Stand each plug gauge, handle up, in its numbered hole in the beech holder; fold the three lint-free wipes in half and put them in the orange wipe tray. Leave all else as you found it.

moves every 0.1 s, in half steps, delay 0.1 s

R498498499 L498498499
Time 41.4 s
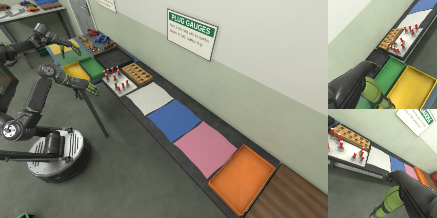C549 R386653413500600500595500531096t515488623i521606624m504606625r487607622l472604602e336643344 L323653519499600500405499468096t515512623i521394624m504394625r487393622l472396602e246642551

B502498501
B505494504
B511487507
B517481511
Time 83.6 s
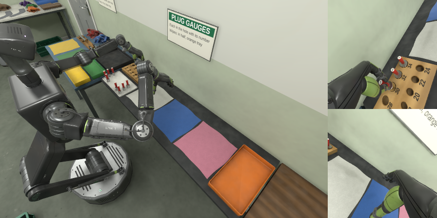C549 R495653424500600500577500564096t515488623i521606624m504606625r487607622l472604602e474643341 L448676523499600499401499483004t516463624i524447625m507440626r490457556l478458551e356646495

L497498495504500499500
L497498497505500497500
hold
L498500499
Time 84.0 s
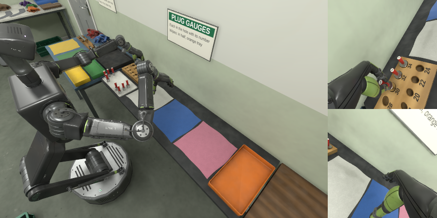C549 R495653424500600500577500564096t515488623i521606624m504606625r487607622l472604602e474643341 L448676523500600502401501483004t516463624i524447625m507440626r490457556l478458551e355647496

L498502499
L499502498
L499502498
L499504498
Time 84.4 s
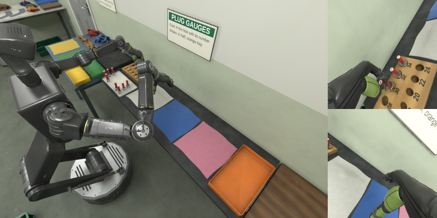C549 R495653424500600500577500564096t515488623i521606624m504606625r487607622l472604602e474643341 L448677523501600503401501483004t516463624i524447625m507440626r490457556l478458551e354647496

L498506499
L498508499t499480492i499505498m498516492
L499508498
L499506498
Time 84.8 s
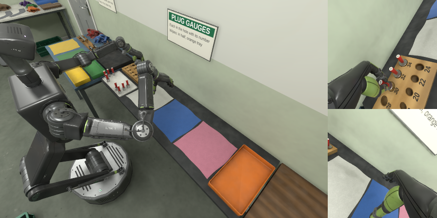C549 R495653424500600500577500564096t515488623i521606624m504606625r487607622l472604602e474643341 L448679523501600503401501483004t515463624i524448625m506440626r490457556l478458551e354648495

L498506499i499502499
L498506499
L498504499
L499504498
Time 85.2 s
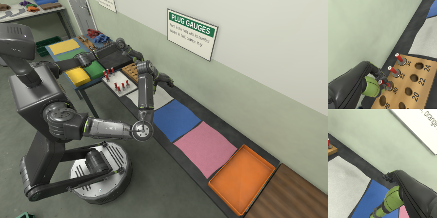C549 R495653424500600500577500564096t515488623i521606624m504606625r487607622l472604602e474643341 L448681523501600503401501483002t515462624i523449624m504440626r490457556l478458551e354649495

L497502497
L496502499
L498502499t498482492m501517491
hold
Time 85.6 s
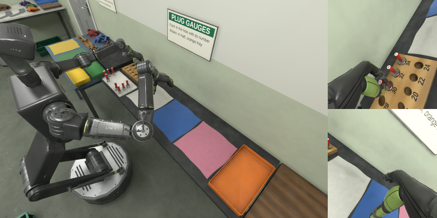C549 R494653424500600500577500564096t515488623i521606624m504606625r487607622l472604602e474643341 L448682523501600503401501483002t515462624i523449624m504440626r490457556l478458551e354650495

L498496499m501515492
hold
hold
hold
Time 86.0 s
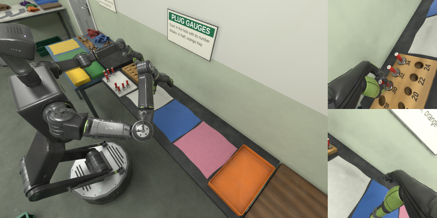C549 R495653424500600500577500564096t515488623i521606624m504606625r487607622l472604602e474643341 L448682523501600503401501483003t515462624i523449624m508439626r490457556l478458551e354650495

hold
Lt500482493i500499500m497517492
L499498498t500491497i500499500m498509496
Lt501500500i500501500m501500500
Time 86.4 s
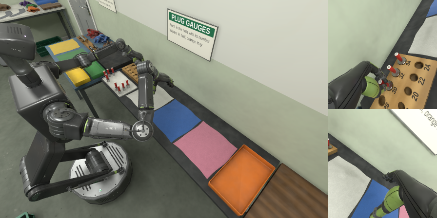C549 R495653424500600500577500564096t515488623i521606624m504606625r487607622l472604602e474643341 L448682523501600503401501483003t514462624i523450624m507439626r490457556l478458551e354650495

Lt500502500i500498500m501498500
Lt500504500i500496500m501496500
Lt500510500i502484501m500491499r500501502l500501501
Lt501511500i502483501m500492499r500503503l501502505
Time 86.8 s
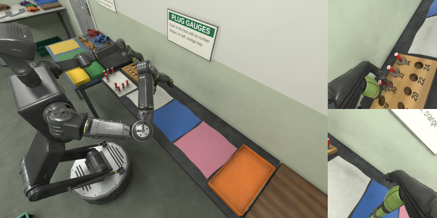C549 R495653424500600500577500564096t515488623i521606624m504606625r487607622l472604602e474643341 L448682523501600503401501483007t514464624i523448624m507436627r490457556l478458551e354650495

Lt501508500i500488501m499497499r500502506l500501503
Lm499502500r500501504l501502505
Lm499503500l501501504
Lt500500501r500500502
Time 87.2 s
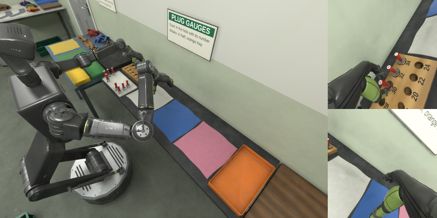C549 R495653424500600500577500564096t515488623i521606624m504606625r487607622l472604602e474643341 L448682523501600503401501483028t515474624i524432625m507430625r490460561l478460555e354650495

Lr500500502l500500502
Lr500500502l500500502
Lr500500502
Lr500500502
L498498499r500500502
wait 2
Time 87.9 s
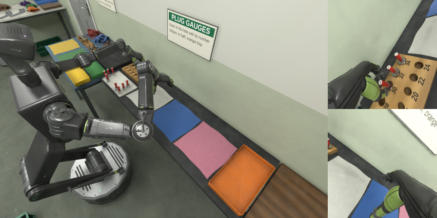C549 R495653424500600500577500564096t515488623i521606624m504606625r487607622l472604602e474643341 L448682523501600503401501483027t515474625i524432625m506432626r490460566l479461560e354650495

L496488499
L496474499
L499456498
L498444493
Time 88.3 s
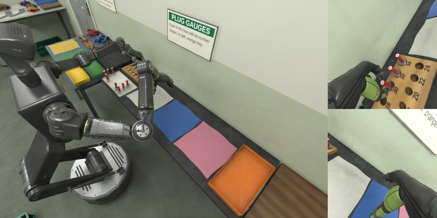C549 R495653424500600500577500564096t515488623i521606624m504606625r487607622l472604602e474643341 L448678523501600503401501483027t515474625i524432625m506432626r490460566l479461560e354649495

L489446472500506500500
L478460449499510502500
L470480432499512502500
L466494425499514502500
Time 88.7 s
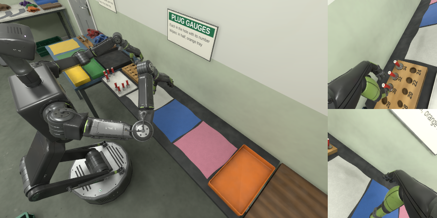C549 R495653424500600500577500564096t515488623i521606624m504606625r487607622l472604602e474643341 L445669515500600503401501488027t515474625i524432625m506432626r490460566l479461560e353646497

L464500423498514501500
L466500423498512501500
L466500423497512503500
L467500421497514503500
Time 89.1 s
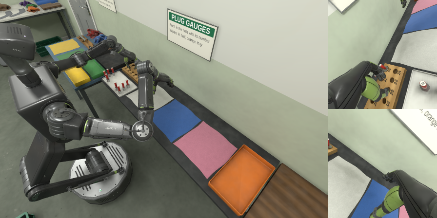C549 R495653424500600500577500564096t515488623i521606624m504606625r487607622l472604602e474643341 L438669499500600502400500498027t515474625i524432625m506432626r490460566l479461560e345650498

L466502423498514501500
L470502426498512501500
L473510437498508501500e485506500
L478518451499506502500
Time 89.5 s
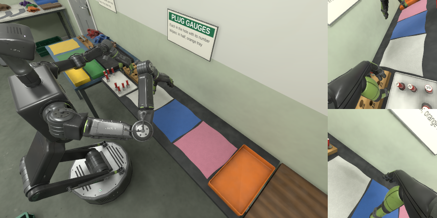C549 R494653424500600500577500564096t515488623i521606624m504606625r487607622l472604602e474643341 L431669482499600501400499507027t515474625i524432625m506432626r490460566l479461560e341653497

L485522469
L493522488
L499512498
hold
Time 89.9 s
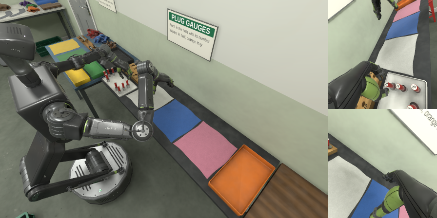C549 R495653424500600500577500564096t515488623i521606624m504606625r487607622l472604602e474643341 L428674477498600501400498509027t515474625i524432625m506432626r490460566l479461560e338655497

hold
hold
L498502499
L498506499
L498512499498500499500
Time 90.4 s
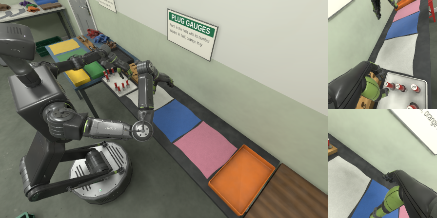C549 R495653424500600500577500564096t515488623i521606624m504606625r487607622l472604602e474643341 L429675477498600501400498509027t515474625i524432625m506432626r490460566l479461560e338655497

L498514499
L498516499
L499518498
L498516499501500498500
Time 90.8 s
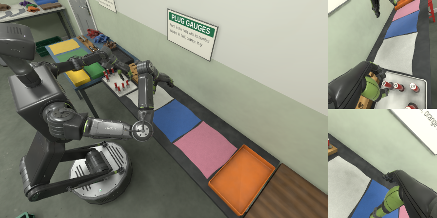C549 R495653424500600500577500564096t515488623i521606624m504606625r487607622l472604602e474643341 L429679477498600500400498509027t515474625i524432625m506432626r490460566l479461560e337657496

L498514499
L498512499
L498508499
L498502499
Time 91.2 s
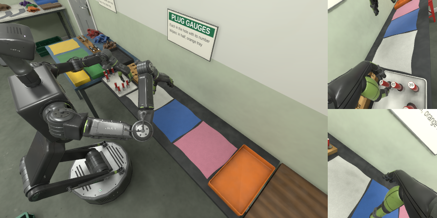C549 R495653424500600500577500564096t515488623i521606624m504606625r487607622l472604602e474643341 L428682477499600500400499509027t515474625i524432625m506432626r490460566l479461560e335659496

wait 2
Lt500494500i500503501m500506500
hold
Lt500494500i500504501m500506500
Lt500494500i500506500m500506500
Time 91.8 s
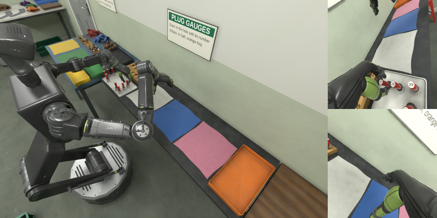C549 R495653424500600500577500564096t515488623i521606624m504606625r487607622l472604602e474643341 L428682477499600500400499509020t515470625i524434626m506436626r490460566l479461560e335659496

Lt500495500i500507500m500506500
Lt500495499i500507499m500506499
Lt500499499i500507499m500501499
Li500506499
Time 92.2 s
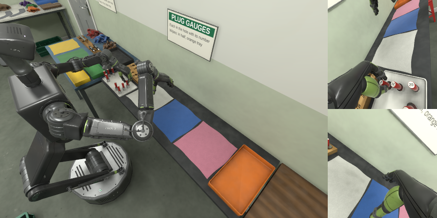C549 R495653424500600500577500564096t515488623i521606624m504606625r487607622l472604602e474643341 L428682477499600500400499509010t515466625i524441626m506441626r490460566l479461560e335659496

Li500505500
Lt501495499i499500500m500504499
Lt501488497i499502499m500507498r500500498l500500498
Lt502486496i499503498m499507497r500500497l501500497
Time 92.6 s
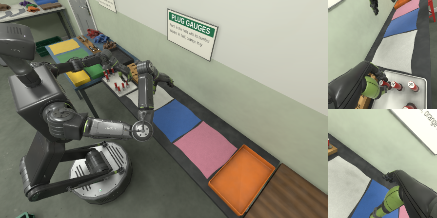C549 R495653424500600500577500564096t515488623i521606624m504606625r487607622l472604602e474643341 L428682477499600500400499509008t515467624i524446626m506441626r490460566l479461560e335659496

Lt501487496
Li499505498m499508497r500500497l501499497
Lm500508497r500500497
Lt501488496l500500498
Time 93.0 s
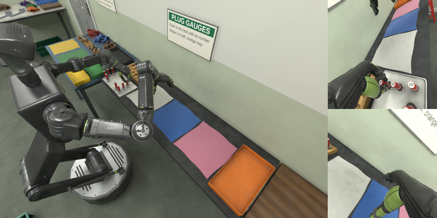C549 R495653424500600500577500564096t515488623i521606624m504606625r487607622l472604602e474643341 L428682477499600500400499509006t515464624i524446625m506441626r490460563l479460557e335659496

Lt500487496r500500497l500500498
L501496498i499505498m500509496l500500498
L501490498t500486495r500499497l500500498
L498478499l500499498
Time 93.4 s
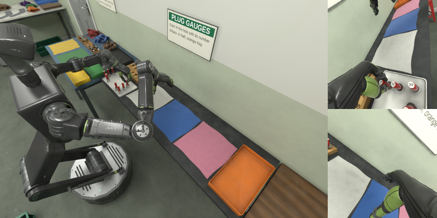C549 R495653424500600500577500564096t515488623i521606624m504606625r487607622l472604602e474643341 L429682477499600500400499509006t515464624i524446625m506441626r490460559l479460554e335659496

L498464499
L499452498t501485495r499499498
L499442498t501484494i498506498m499510495l500499499
L498434499m499511495r499499499
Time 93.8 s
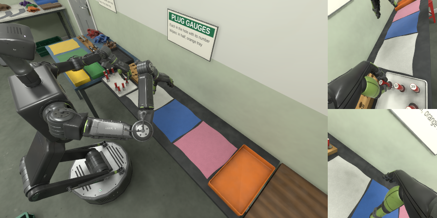C549 R495653424500600500577500564096t515488623i521606624m504606625r487607622l472604602e474643341 L429676477499600500400499509005t515464624i524446625m507441626r490459557l479459552e337656497

L499430504r500498499
L503434519500496500500
L508448541500492500500
L511468561500490500500
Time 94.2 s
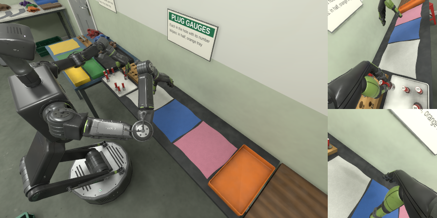C549 R495653424500600500577500564096t515488623i521606624m504606625r487607622l472604602e474643341 L429662479499600500400499508005t515464624i523446625m506441626r490457556l478458551e342649499

L512484571500490500500
L512494573500490500500
L514496574501490498500
L514498574502490499500
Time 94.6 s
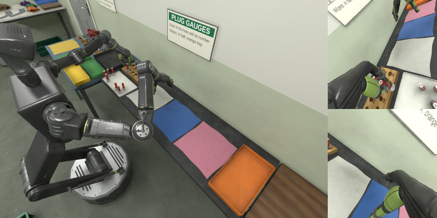C549 R495653424500600500577500564096t515488623i521606624m504606625r487607622l472604602e474643341 L432658494499600499400499500005t515464624i523446625m506441626r490457556l478458551e343646499

L514496572502490499500
L514496572502490499500
L512496571500492500500t500484494
L512496573500492500500
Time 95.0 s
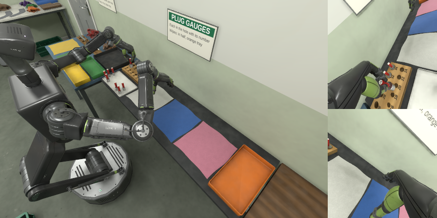C549 R495653424500600500577500564096t515488623i521606624m504606625r487607622l472604602e474643341 L436658510499600500400499493005t515464624i523446625m506441626r490457556l478458551e346643500

L514496574502490499500
L513506568502490499500
L511520561502490499500
L509536546
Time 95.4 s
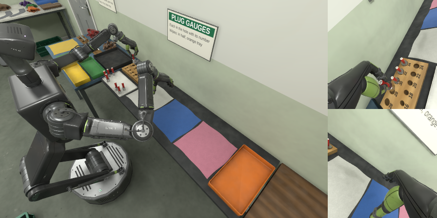C549 R495653424500600500577500564096t515488623i521606624m504606625r487607622l472604602e474643341 L439659527499600500401499486005t515464624i523446625m506441626r490457556l478458551e351639499

L504548524500496500500
L500552506500498500500
L498544499
L498532499t499485495
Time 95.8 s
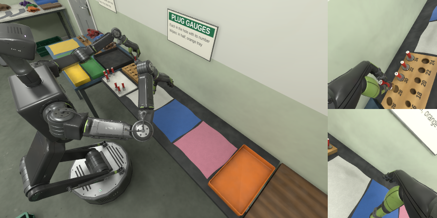C549 R495653424500600500577500564096t515488623i521606624m504606625r487607622l472604602e474643341 L440669533499600499402499483005t515464624i523446625m506441626r490457556l478458551e353642497

L499520498
L499508498
L499500498
hold
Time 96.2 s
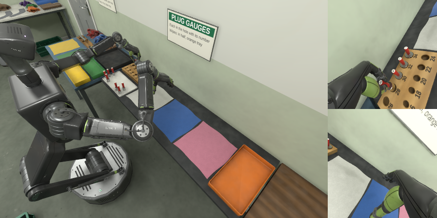C549 R494653424500600500577500564096t515488623i521606624m504606625r487607622l472604602e474643341 L440675533499600500401499483005t514464624i523446625m506441626r490457556l478458551e352645497

hold
hold
L497498497
L497500497502500499500
L497502497503500497500
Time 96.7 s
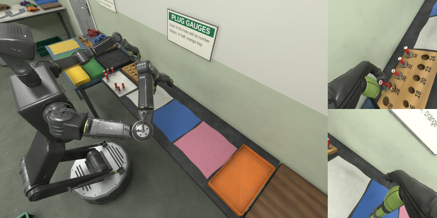C549 R495653424500600500577500564096t515488623i521606624m504606625r487607622l472604602e474643341 L440675533499600500401499483005t514464624i523447625m506441626r490457556l478458551e352645497

L497502497
L497502497501500498500
L496500499
L498502499t501484495i499505498
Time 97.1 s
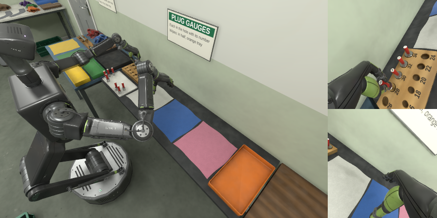C549 R494653424500600500577500564096t515488623i521606624m504606625r487607622l472604602e474643341 L440676533501600501402501483005t514464624i523447625m506441626r490457556l478458551e350647497

L498502499
L499504498
L499504498
L499506498
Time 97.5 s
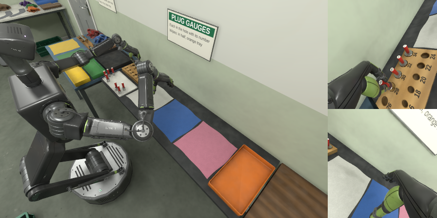C549 R495653424500600500577500564096t515488623i521606624m504606625r487607622l472604602e474643341 L440678533501600501402501483005t514464624i523447625m506441626r490457556l478458551e350647497

L499506498
L498508499
L498508499
L499506498
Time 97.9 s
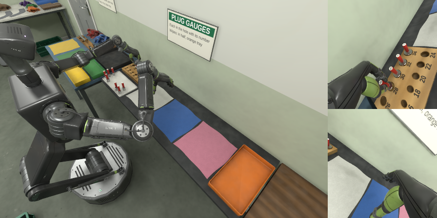C549 R495653424500600500577500564096t515488623i521606624m504606625r487607622l472604602e474643341 L440680533501600501401501483005t514464624i523447625m506441626r490457556l478458551e350648497

L499504498
L499502498
L499502498
L499502498
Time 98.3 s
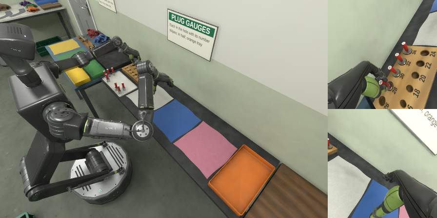C549 R494653424500600500577500564096t515488623i521606624m504606625r487607622l472604602e474643341 L440682533501600501401501483005t514464624i523447625m506441626r490457556l478458551e350649497

L498502499
L498502499
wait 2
L499502498t501492497i500502499m500506497
Lt500501500i500500501m500501500
Lt500502500i500498500m500498500
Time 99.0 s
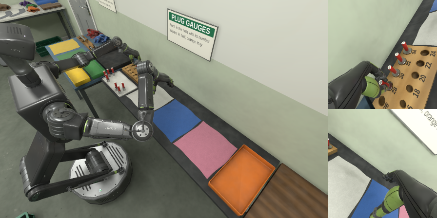C549 R495653424500600500577500564096t515488623i521606624m504606625r487607622l472604602e474643341 L440682533501600501402501483005t514464624i523447625m506441626r490457556l478458551e350649496

Lt500504500i500496500m500496500
Lt500509500i500487500m500490499r500501502l500501501
Lt501509500i500485500m500490499r500504504l500500503
Lt501506500i500490500m500495500r500501505l501502505
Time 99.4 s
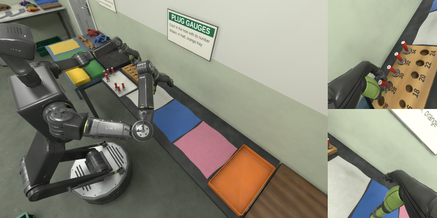C549 R495653424500600500577500564096t515488623i521606624m504606625r487607622l472604602e474643341 L440683533501600501401501483015t514469624i523442625m506436626r490457556l478458551e350650496

L498498499t501502500i500497500r500501503l500501503
L498498499m500502500r500499505l501503504
hold
Ll501501503
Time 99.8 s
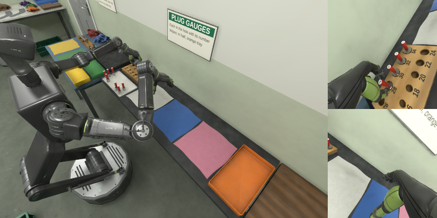C549 R494653424500600500577500564096t515488623i521606624m504606625r487607622l472604602e474643341 L440683533501600501402501483028t515475624i523432625m506431626r490459561l478460556e350650496

Lr500500502
hold
Lr500501501l500499501
Lr500501501
L499492498
L499486498
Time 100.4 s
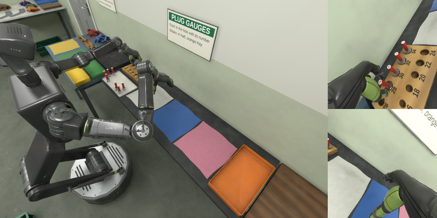C549 R495653424500600500577500564096t515488623i521606624m504606625r487607622l472604602e474643341 L440683533501600501401501483028t515475624i523432625m506432625r490459566l479461559e350650496

L498474499e501484504
L498458499e504474507
L494446490
L489442479500496500500
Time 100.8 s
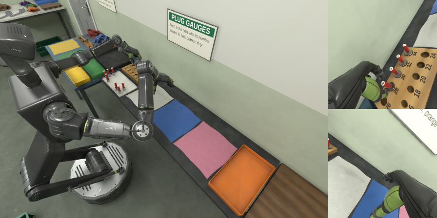C549 R495653424500600500577500564096t515488623i521606624m504606625r487607622l472604602e474643341 L440677533501600501402501483028t515475624i523432625m506432625r490460566l479461560e350647497

L481454460500492500500
L472478441500486500500
L463496426499482502500
L462500424499482502500
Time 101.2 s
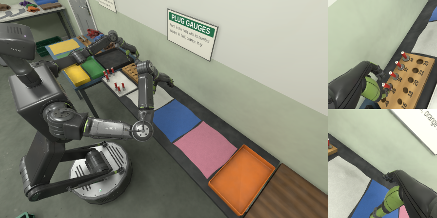C549 R495653424500600500577500564096t515488623i521606624m504606625r487607622l472604602e474643341 L436669525501600502403502476028t515475624i523432625m506432625r490460566l479461560e344646499

L464500424498482501500
L464500424498480501500
L464500424498480501500
L462500422498482501500
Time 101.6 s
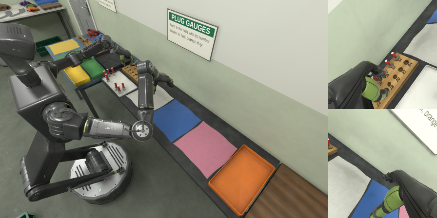C549 R494653424500600500577500564096t515488623i521606624m504606625r487607622l472604602e474643341 L428669509500600502407501462028t515475624i523432625m506432625r490460566l479461560e335650499

L462498424499482502500
L464500424499480502500
L464500424498480501500
L464500424498482501500
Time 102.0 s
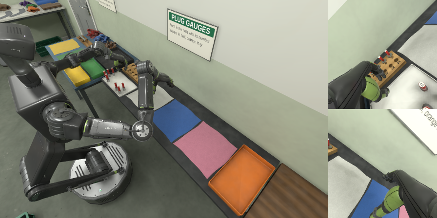C549 R494653424500600500577500564096t515488623i521606624m504606625r487607622l472604602e474643341 L420669492500600502414501449028t515475624i523432625m506432625r490460566l479461560e332652499

L465500427499484504500e519504497
L466500431499484504500e522490502
L471506443499488502500e513480507
L479518455e502482507
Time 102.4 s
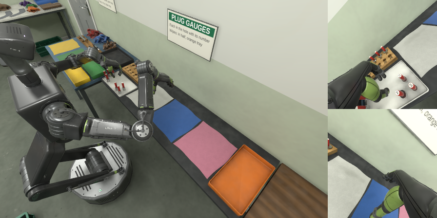C549 R495653424500600500577500564096t515488623i521606624m504606625r487607622l472604602e474643341 L412669476499600501422500437028t515475624i523432625m506432625r490460566l479461560e335653498

L485524471e495492503
L493520488
L497514497
hold
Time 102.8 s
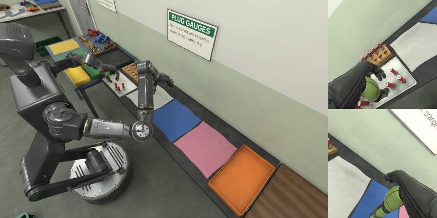C549 R495653424500600500577500564096t515488623i521606624m504606625r487607622l472604602e474643341 L409673469499600501423500436028t515475624i523432625m506432625r490460566l479461560e334651499

hold
hold
L500502500
L500506500
L500510500
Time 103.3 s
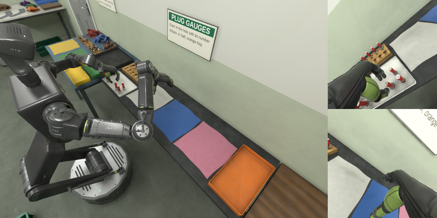C549 R495653424500600500577500564096t515488623i521606624m504606625r487607622l472604602e474643341 L409675470499600501423499436028t515475624i523432625m506432625r490460566l479461560e334652499

L498514499
L498516499499500498500
L500516500
L498514499
